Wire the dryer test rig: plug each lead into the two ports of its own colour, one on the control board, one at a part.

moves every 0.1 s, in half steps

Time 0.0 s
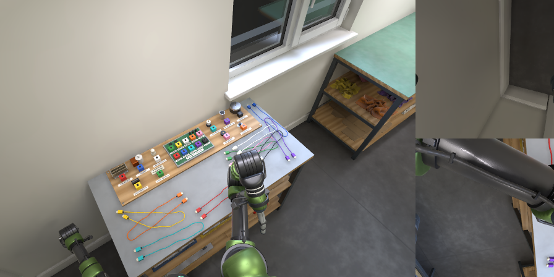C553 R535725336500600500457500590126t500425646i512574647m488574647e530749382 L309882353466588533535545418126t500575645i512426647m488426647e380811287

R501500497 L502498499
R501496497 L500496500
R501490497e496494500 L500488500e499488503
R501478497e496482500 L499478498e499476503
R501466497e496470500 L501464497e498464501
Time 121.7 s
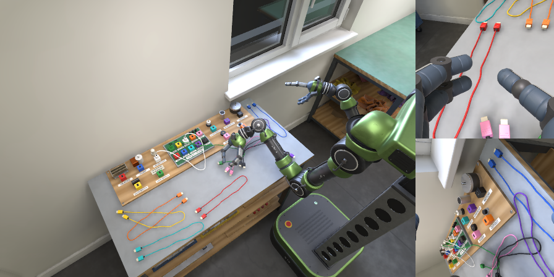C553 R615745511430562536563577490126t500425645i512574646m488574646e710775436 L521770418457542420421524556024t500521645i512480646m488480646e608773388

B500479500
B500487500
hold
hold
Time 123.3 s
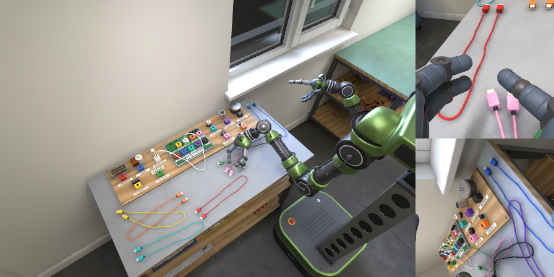C553 R620745514430562536563577490126t500425645i512574646m488574646e715775440 L528780421456542421422525557024t500521645i512480646m488480646e616774388

L518574500501504502500
L513564500
L508552498
L502536499
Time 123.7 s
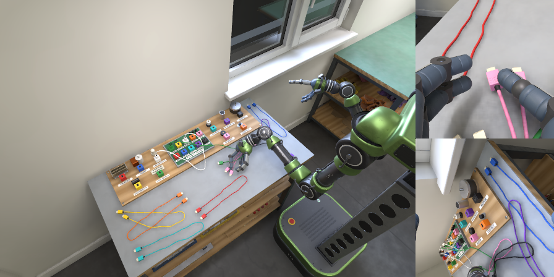C553 R620745514430562536563577490126t500425645i512574646m488574646e715775440 L530792421454542422422524558024t500521645i512480646m488480646e619774385

L500526500
L497516499
L496508500
L489504501
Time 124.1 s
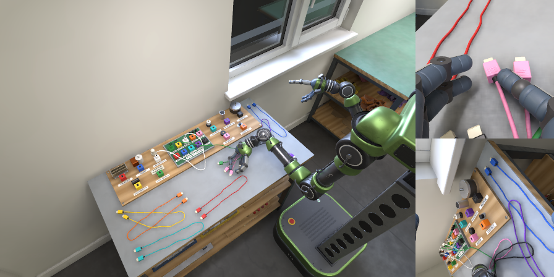C553 R620745514430562536563577490126t500425645i512574646m488574646e715775440 L530795422454542422422524558024t500521645i512480646m488480646e619774385

L484500503
L484500499
L488498494
L493500490
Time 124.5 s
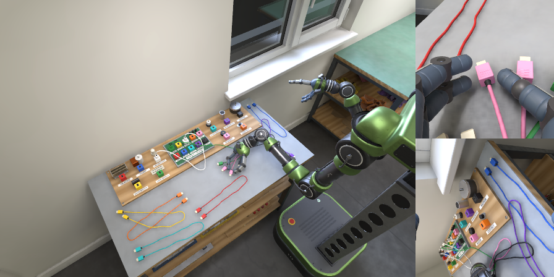C553 R620745515430562536563577490126t500425645i512574646m488574646e715775440 L527796422454542422422524558024t500521645i512480646m488480646e618774386

L497500488
L498500490
hold
hold
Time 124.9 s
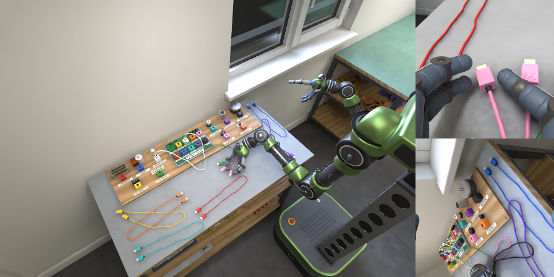C553 R620745514430562536563577490126t500425645i512574646m488574646e715775440 L527796420454542422422524558024t500521645i512480646m488480646e618774385

hold
L500500500500498500500
L500502500502496499500
L498504501
L500506500
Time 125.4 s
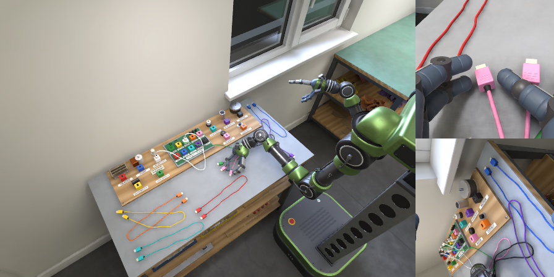C553 R620745514430562536563577490126t500425645i512574646m488574646e715775440 L526796420456543421422524557024t500521645i512480646m488480646e618774386

hold
hold
hold
Lt500496500i500504500m500504500
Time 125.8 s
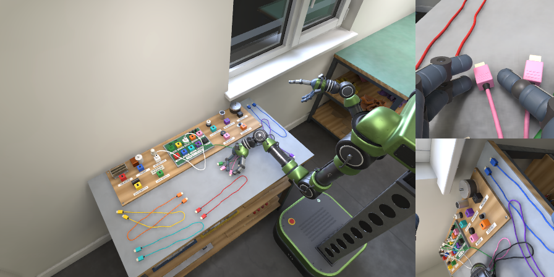C553 R620745514430562536563577490126t500425645i512574646m488574646e715775440 L526797420456543421422524557024t500521645i512480646m488480646e617774386

hold
Lt500496500i500504500m500504500
Lt500496500i500504500m500505500
Lt500496500i500504500m500505500
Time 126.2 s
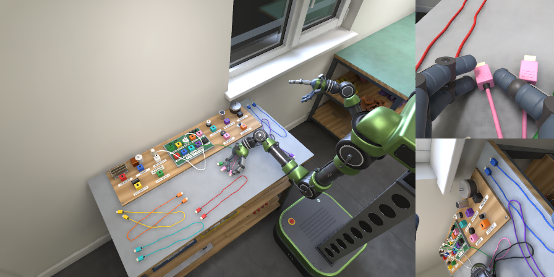C553 R620745514430562536563577490126t500425645i512574646m488574646e715775440 L526797420456543421422524557016t500517645i512484646m488483647e617774386

Lt500496500i500504500m500505500
Lt500496500i500505500m500506499
Lt500496500m500507499
Lt500501500i500505500m500502499
